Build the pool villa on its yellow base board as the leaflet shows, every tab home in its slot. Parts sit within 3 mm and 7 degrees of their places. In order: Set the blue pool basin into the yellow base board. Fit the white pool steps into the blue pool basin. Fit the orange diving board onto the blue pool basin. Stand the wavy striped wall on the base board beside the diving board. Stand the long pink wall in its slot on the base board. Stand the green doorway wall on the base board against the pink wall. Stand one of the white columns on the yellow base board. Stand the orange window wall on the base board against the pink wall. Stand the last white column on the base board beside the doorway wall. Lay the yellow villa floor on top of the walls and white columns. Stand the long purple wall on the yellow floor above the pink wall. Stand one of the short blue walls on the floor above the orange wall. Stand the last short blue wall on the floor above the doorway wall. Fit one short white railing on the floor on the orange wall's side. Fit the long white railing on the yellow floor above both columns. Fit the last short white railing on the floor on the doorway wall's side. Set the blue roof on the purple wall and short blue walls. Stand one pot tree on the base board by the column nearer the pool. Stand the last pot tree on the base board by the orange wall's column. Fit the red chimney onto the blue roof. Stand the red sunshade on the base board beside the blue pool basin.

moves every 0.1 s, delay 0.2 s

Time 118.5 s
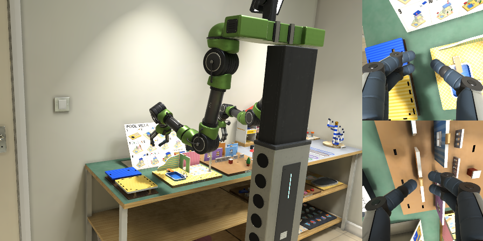C511 R579632787506599490553488416018t500482645i512517647m488517647e615573696 L469616678467587538594524526024t500521645i512480646m488481646e530589595

hold
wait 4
R500507499
R500515500
R500520500499500499500
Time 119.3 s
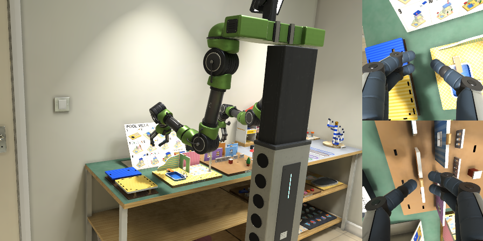C511 R579633787506599490553488416018t500482645i512517647m488517647e615573696 L469616678467587538594524526024t500521645i512480646m488481646e530589595

R500520500t500504500i500496500m500496500
R500515499t500505500i500495500m500495500
R500510499t500505500i500495500m500495500
R500503499t500505500i500495500m500494500
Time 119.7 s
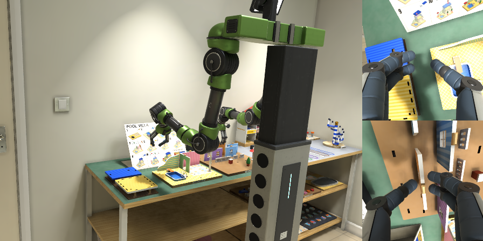C511 R579638787507599489553487416014t500484645i512515647m488516647e614573697 L469616678467587538594524526024t500521645i512480646m488481646e530589595

R501499499t500505500i500495500m500495500
R501495499t500505500i500495500m500494500
R501493499t500500499i500497500m500499500
R500491499t500509495i500493496m500492496
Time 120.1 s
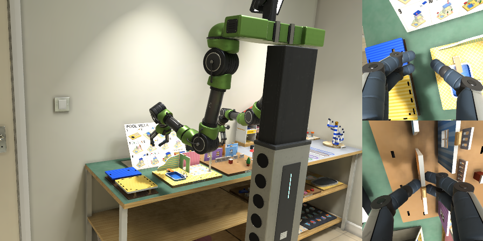C511 R579640787507599489553487416004t500489646i512510647m488510647e614572697 L469616678467587538594524526024t500521645i512480646m488481646e530589595

R500488499t500518490i500486493m500486493
R500486499t500525486i500482490m500481490
R500485499
R501489499t500522488i500482491
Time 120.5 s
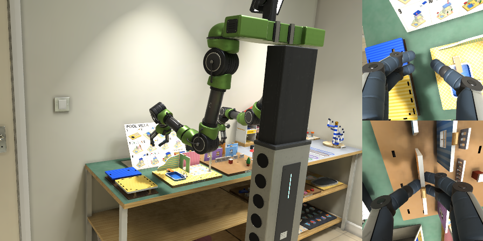C511 R579638787507599489553487416000t500491644i512508646m488508646e614573697 L469616678467587538594524526024t500521645i512480646m488481646e530589595

hold
hold
hold
R500498499
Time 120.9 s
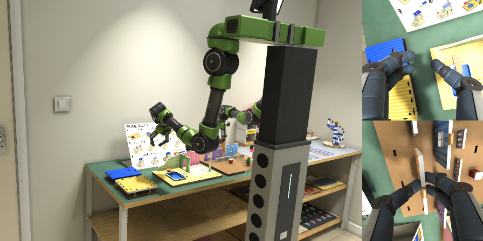C511 R579635787507599489553487416000t500491644i512508646m488508646e614573697 L469616678467587538594524526024t500521645i512480646m488481646e530589595

hold
R500496498
R499484497500498500500
R498470494500496500500
R495458488500489500500
R492454481500483500500
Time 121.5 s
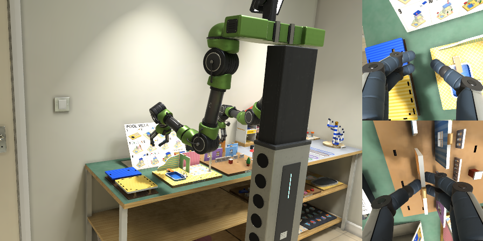C511 R579634787507599489554487417000t500491644i512508646m488508646e614573697 L469616678467587538594524526024t500521645i512480646m488481646e530589595

R488457473500478500500
R485463466500476500500
R482470461500475500500
R480476456499474500500
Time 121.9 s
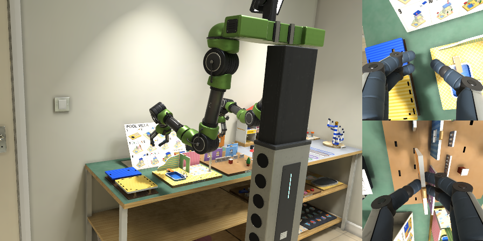C511 R576621783509599491565487425000t500491644i512508646m488508646e614574694 L469616678467587538594524526024t500521645i512480646m488481646e530589595

R478481454499474500500
R478485453499474500500
R477486452499474500500
R477487452499474500500
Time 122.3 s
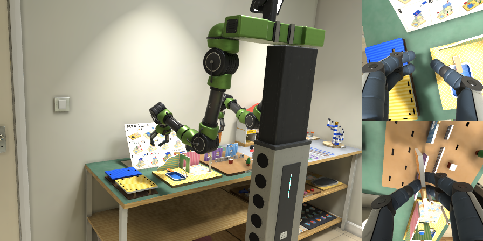C511 R570613771511599494582487445000t500491644i512508646m488508646e613578689 L469616678467587538594524526024t500521645i512480646m488481646e530589595

R477487452499474500500
R477488452499475500500
R478488452499475500500
R478488452499475500500
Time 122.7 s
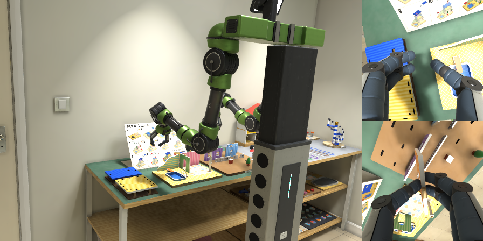C511 R562609757512599496594487469000t500491644i512508646m488508646e612580682 L469616678467587538594524526024t500521645i512480646m488481646e530589595

R478488452499474500500
R477489452500474500500
R477494452500474500500
R478501452500475500500
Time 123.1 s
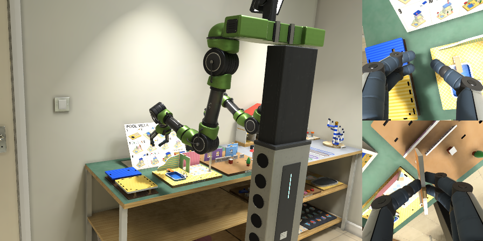C511 R555606743513599500599487495000t500491644i512508646m488508646e611582677 L469616678467587538594524526024t500521645i512480646m488481646e530589595

R481513456499475500500
R483525463499474500500
R489538473499474500500
R493546482499475500500m500481490
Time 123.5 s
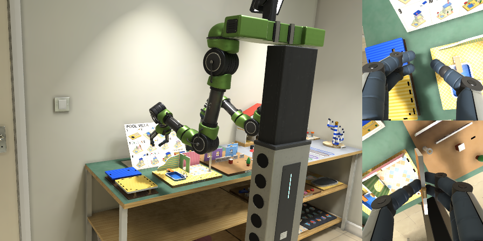C511 R547605729513599504597487522000t500491644i512508646m488508646e609583672 L469616678467587538594524526024t500521645i512480646m488481646e530589595

R497554490500479500500
R499558495500484500500
R501558498
R501552499500495501500
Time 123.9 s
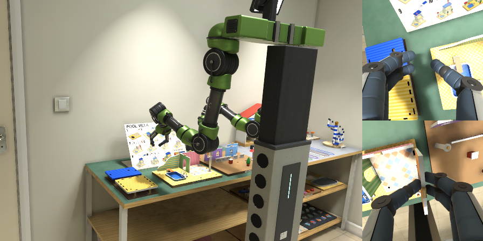C511 R543618723512599506588486546000t500491644i512508646m488508646e611585668 L469616678467587538594524526024t500521645i512480646m488481646e530589595

R501537499
hold
hold
hold
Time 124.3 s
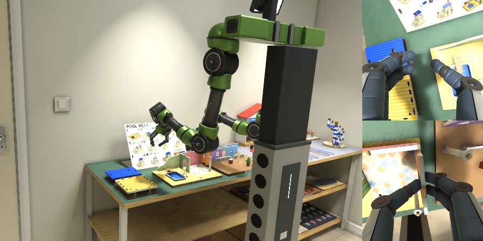C511 R543634723511599507583487554000t500491644i512508646m488508646e612585667 L469616678467587538594524526024t500521645i512480646m488481646e530589595

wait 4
R502499500
hold
hold
hold
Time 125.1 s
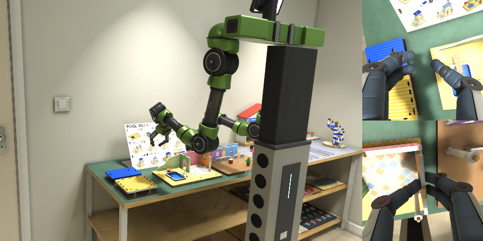C511 R543636722511599507583487554000t500491644i512508646m488508646e613586666 L469616678467587538594524526024t500521645i512480646m488481646e530589595

hold
Rt500521489
R500500501
R500501501
R500502502
hold
R501501501
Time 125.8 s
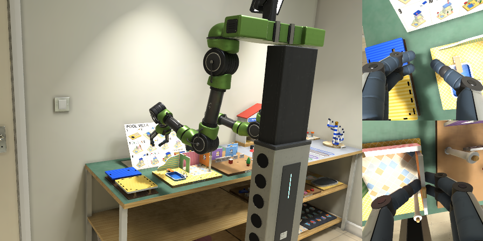C511 R543637723511599507583487554000t500491644i512508646m488508646e612585667 L469616678467587538594524526024t500521645i512480646m488481646e530589595

R501501500
R501503500
R501505500
R501506500
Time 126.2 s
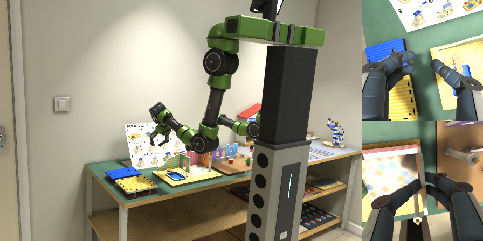C511 R543637723511599507583487554000t500491644i512508646m488508646e612585667 L469616678467587538594524526024t500521645i512480646m488481646e530589595

R501506500
R501506500
R502507499
R502507500
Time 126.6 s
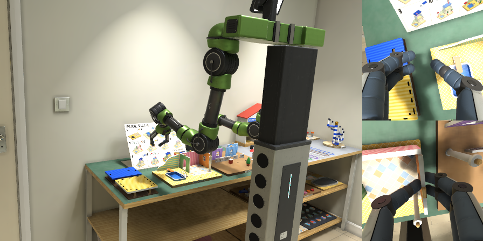C511 R543639724511599507583487554000t500491644i512508646m488508646e612585667 L469616678467587538594524526024t500521645i512480646m488481646e530589595

R502507500
hold
hold
hold
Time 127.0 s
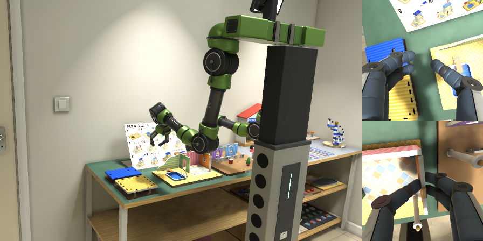C511 R543641724511599507583487554000t500491644i512508646m488508646e612585667 L469616678467587538594524526024t500521645i512480646m488481646e530589595

R501501499
R500499499t500516492i500486493m500485492
Rt500505498i500495498m500495498
Rt500499500i500501500m500501500
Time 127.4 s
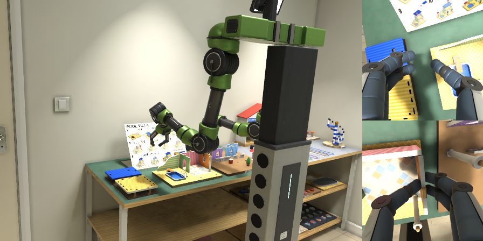C511 R543641724511599507583487554000t500491644i512508646m488508646e612585667 L469616678467587538594524526024t500521645i512480646m488481646e530589595

Rt500498500i500502500m500502500
Rt500497500i500503500m500503500
Rt500496500i500504500m500504500
Rt500493500i500506500m500506500
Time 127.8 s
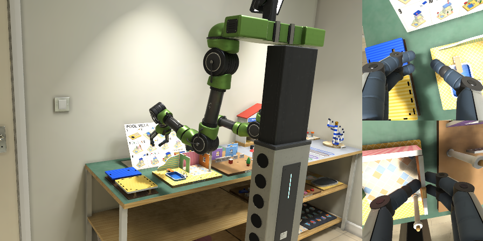C511 R543640724511599507583487554005t500489645i512511646m488510646e612585667 L469616678467587538594524526024t500521645i512480646m488481646e530589595

R501499499t500495501
hold
hold
R501497499
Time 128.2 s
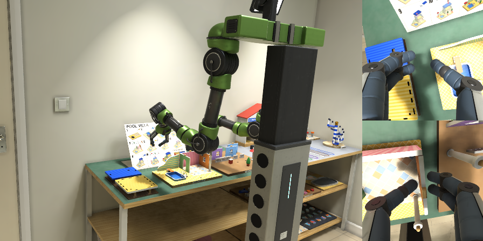C511 R543640724511599507583487554017t500483645i512516646m488516646e612585667 L469616678467587538594524526024t500521645i512480646m488481646e530589595

R501486499
R502472501t500495500i500504500m500504500
R507463508500497501500t500494500i500506500m500506500
R513461517500495501500
R524472530499491502500t500497500
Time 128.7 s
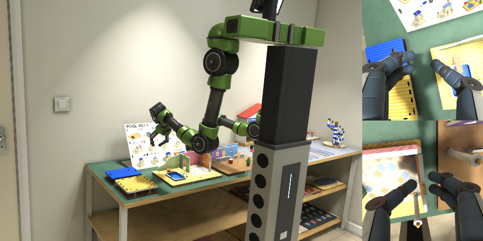C511 R543638723511599507583487554019t500481645i512518646m488517646e612585667 L469616678467587538594524526024t500521645i512480646m488481646e530589595

R532485540498488502500
R533500541497488502500m500501500
R529510535498489501500
R519511523
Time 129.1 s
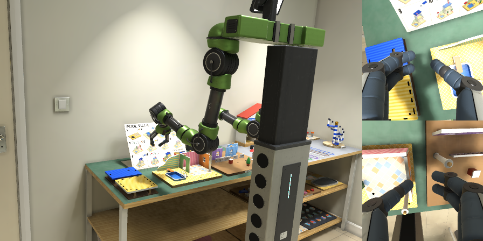C511 R549628730509599507579489560029t500476646i512523646m488522647e612584671 L469616678467587538594524526024t500521645i512480646m488481646e530589595

hold
R504502504500498500500
hold
hold
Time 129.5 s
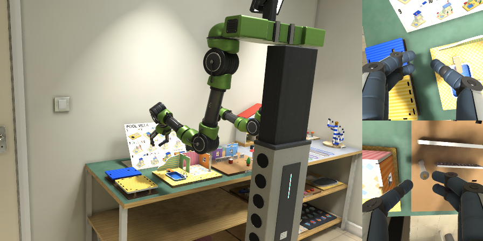C511 R556631739507600506574491567030t500476646i512523646m488523647e613583676 L469616678467587538594524526024t500521645i512480646m488481646e530589595

hold
R501507500
R501514500
R501519499
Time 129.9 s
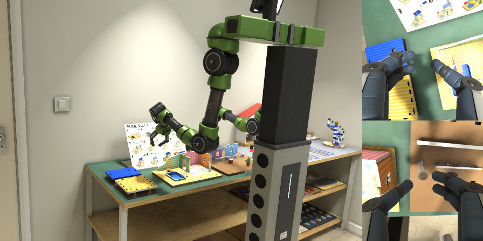C511 R556631740507600506573491568030t500476646i512523646m488523647e613583676 L469616678467587538594524526024t500521645i512480646m488481646e530589595

R501518499t500504500i500496500m500496500
R501514499t500505500i500495500m500495500
Rt500505500m500495500
R501504499t500505500i500495500m500495500
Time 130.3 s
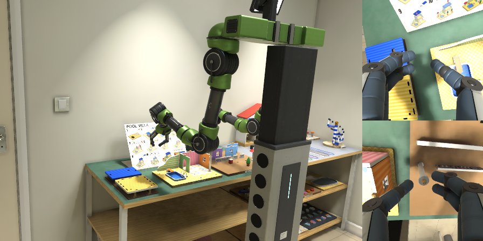C511 R557636740507600506573491568027t500478646i512521646m488521647e613583676 L469616678467587538594524526024t500521645i512480646m488481646e530589595

R501502499t500505500i500495500m500495500
R501502499t500505500i500495500m500495500
Rt500505500i500495500m500495500
Rt500502500i500498500m500498500
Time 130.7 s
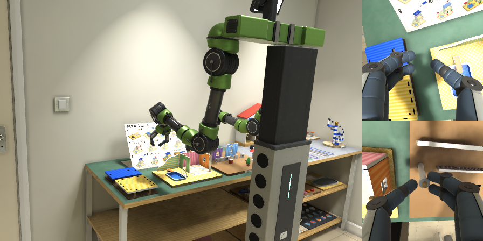C511 R557638740507600506573491568014t500484646i512515647m488515647e613583676 L469616678467587538594524526024t500521645i512480646m488481646e530589595

R501499499t500503498i500498499m500498499
R501496499t500507497i500495498m500495498
R501493499t500509496i500493497m500494497
R500490500
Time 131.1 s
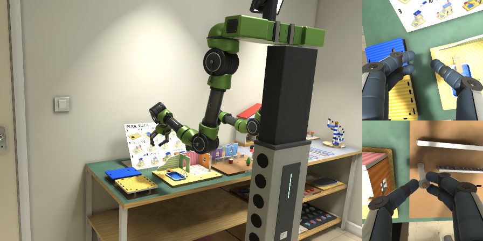C511 R557638739507600506573491568010t500486645i512514647m488513647e613583676 L469616678467587538594524526024t500521645i512480646m488481646e530589595

R500488499i500492497m500494498
R500486499
R501486499
R501489500
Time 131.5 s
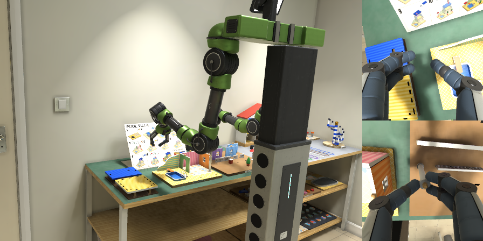C511 R557636740507600506573491568008t500488644i512513646m488512646e613583676 L469616678467587538594524526024t500521645i512480646m488481646e530589595

hold
hold
hold
hold
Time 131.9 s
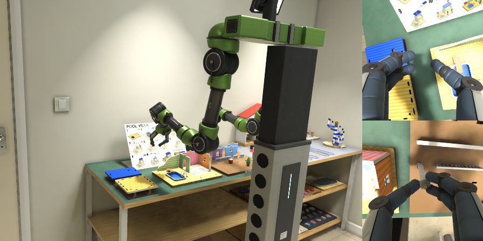C511 R557633740507600506573491568008t500488644i512513646m488512646e613583676 L469616678467587538594524526024t500521645i512480646m488481646e530589595

R505491486
R510485472
R517485453
R522489439
R525496430
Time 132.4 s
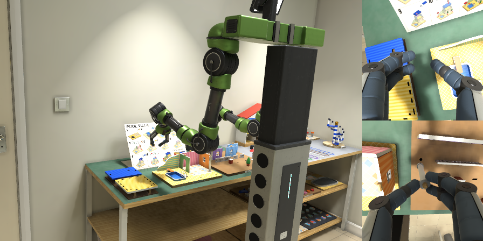C511 R558630735507600506573491568008t500488644i512513646m488512646e614584674 L469616678467587538594524526024t500521645i512480646m488481646e530589595

R524500425
R515502425
R501503427
R480504436
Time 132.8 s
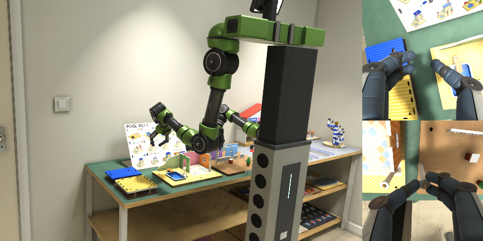C511 R564629715507600507573491568008t500488644i512513646m488512646e624589658 L469616678467587538594524526024t500521645i512480646m488481646e530589595

R460504445
R444504457
R433504466500501500500
R428503473
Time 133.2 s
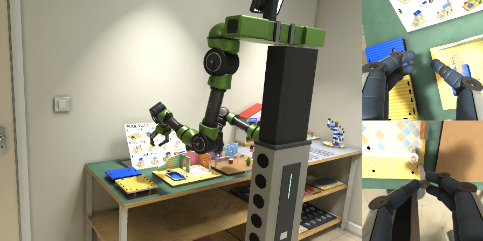C511 R557630696507600507573490568008t500488644i512513646m488512646e630590648 L469616678467587538594524526024t500521645i512480646m488481646e530589595

R429503476
R441506481
R457510485
R475509491
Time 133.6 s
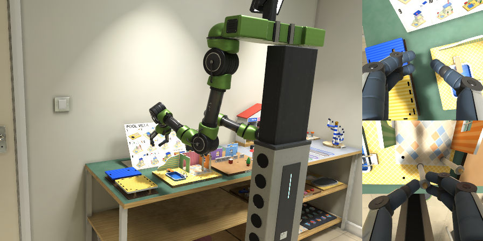C511 R535631688508599507573490567008t500488645i512513646m488512646e620589654 L469616678467587538594524526024t500521645i512480646m488481646e530589595

hold
hold
hold
hold
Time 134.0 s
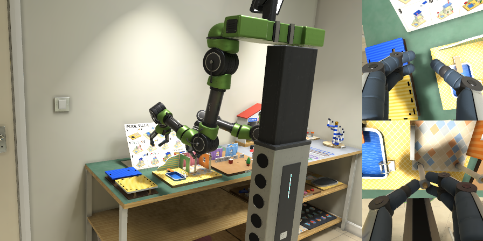C511 R527634686508599507574490567008t500488644i512513646m488512646e613587656 L469616678467587538594524526024t500521645i512480646m488481646e530589595

R501502500500499500500
R501504500
R501506500
R501506500
hold
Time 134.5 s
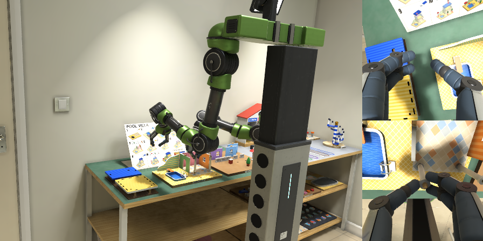C511 R526635686507600507573490568008t500488644i512513646m488512646e612587656 L469616678467587538594524526024t500521645i512480646m488481646e530589595

hold
hold
hold
R501500500t500508497i500490496m500493497
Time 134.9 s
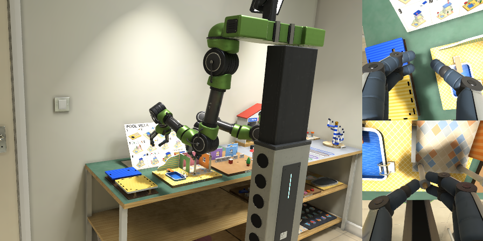C511 R526636686508600507573490568008t500488644i512513646m488512646e612587656 L469616678467587538594524526024t500521645i512480646m488481646e530589595

R501502500t500511495i500488495m500491496
R501503500t500512495m500490496
R501504500i500488495
R502505500
R502506500
